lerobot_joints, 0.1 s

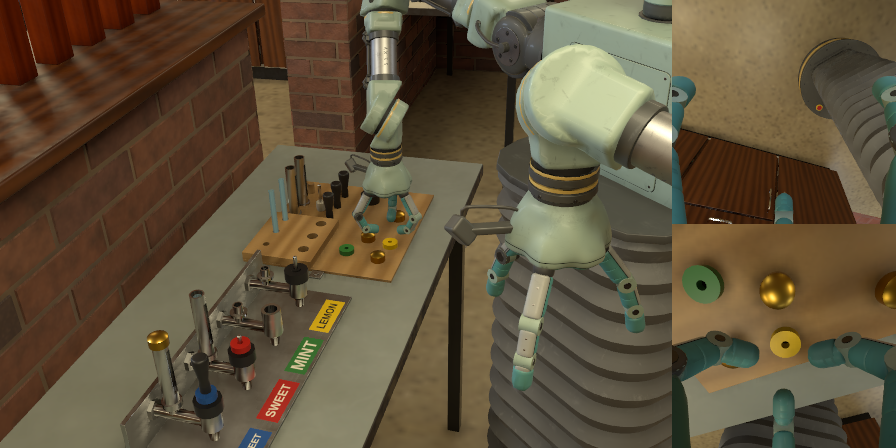R joints 1 103 -66 131 -144 41 56, 153 -471 41, 0 0 -100, -98 19 0, 42, tips 0 -29 133, 25 14 132, -25 14 132. L joints 102 48 -79 120 -119 129 -61, 399 213 354, 0 0 -100, 0 -100 0, 142, tips 0 82 147, 71 -41 147, -71 -41 147. Torso joints 460. Base. Camera 862 665 849, -40 -76 -51, -87 50 -6
{"right_j1.pos": 1.4, "right_j2.pos": 103.3, "right_j3.pos": -65.9, "right_j4.pos": 131.0, "right_j5.pos": -144.2, "right_j6.pos": 41.0, "right_j7.pos": 56.0, "right_grip.pos": 29, "right_thumb_x.pos": 0.0, "right_thumb_y.pos": -29.2, "right_thumb_z.pos": 132.7, "right_index_x.pos": 25.1, "right_index_y.pos": 14.0, "right_index_z.pos": 132.3, "right_middle_x.pos": -25.0, "right_middle_y.pos": 14.2, "right_middle_z.pos": 132.3, "left_j1.pos": 102.2, "left_j2.pos": 47.9, "left_j3.pos": -79.0, "left_j4.pos": 120.5, "left_j5.pos": -118.7, "left_j6.pos": 128.8, "left_j7.pos": -60.7, "left_grip.pos": 100, "left_thumb_x.pos": 0.0, "left_thumb_y.pos": 82.0, "left_thumb_z.pos": 146.6, "left_index_x.pos": 71.1, "left_index_y.pos": -41.1, "left_index_z.pos": 146.5, "left_middle_x.pos": -71.1, "left_middle_y.pos": -41.1, "left_middle_z.pos": 146.5, "t1.pos": 459.9, "forward.pos": 0.0, "left.pos": 0.0, "turn_left.pos": 0.0}

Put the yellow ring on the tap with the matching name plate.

{"right_j1.pos": 1.0, "right_j2.pos": 101.8, "right_j3.pos": -66.5, "right_j4.pos": 129.8, "right_j5.pos": -145.7, "right_j6.pos": 40.9, "right_j7.pos": 55.9, "right_grip.pos": 30, "right_thumb_x.pos": 0.0, "right_thumb_y.pos": -29.5, "right_thumb_z.pos": 133.0, "right_index_x.pos": 25.4, "right_index_y.pos": 14.0, "right_index_z.pos": 132.4, "right_middle_x.pos": -24.9, "right_middle_y.pos": 13.9, "right_middle_z.pos": 132.6, "left_j1.pos": 102.2, "left_j2.pos": 47.9, "left_j3.pos": -79.0, "left_j4.pos": 120.4, "left_j5.pos": -118.7, "left_j6.pos": 128.8, "left_j7.pos": -60.8, "left_grip.pos": 100, "left_thumb_x.pos": 0.0, "left_thumb_y.pos": 82.0, "left_thumb_z.pos": 146.6, "left_index_x.pos": 71.1, "left_index_y.pos": -41.1, "left_index_z.pos": 146.5, "left_middle_x.pos": -71.1, "left_middle_y.pos": -41.1, "left_middle_z.pos": 146.5, "t1.pos": 459.9, "forward.pos": 0.1, "left.pos": 0.1, "turn_left.pos": 0.0}
